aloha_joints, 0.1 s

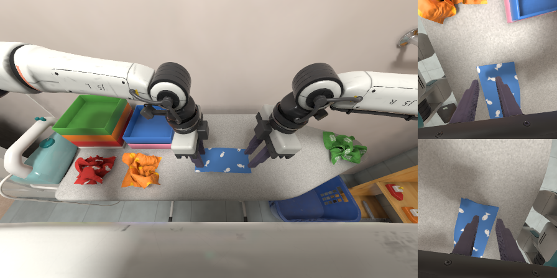R joints 93 50 -95 127 -87 76 -19, 348 -133 948, -1 18 -98, -100 -9 0, 36. L joints 97 26 -99 118 -87 74 -4, 349 28 947, -1 -14 -99, 100 -9 1, 35. Torso joints 388. Base. Head 0 55. Camera 142 0 1346, 57 0 -82, 0 -100 0
[1.696, 0.458, -1.731, 2.057, -1.515, 1.287, -0.072, 0.28, 1.619, 0.880, -1.662, 2.218, -1.522, 1.334, -0.333, 0.28, 0.388, 0.000, 0.000, 0.000, 0.001, 0.959]

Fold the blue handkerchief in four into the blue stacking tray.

[1.700, 0.457, -1.720, 2.034, -1.485, 1.318, -0.248, 0.27, 1.625, 0.865, -1.652, 2.187, -1.491, 1.370, -0.497, 0.28, 0.388, 0.000, 0.000, 0.000, -0.001, 0.958]
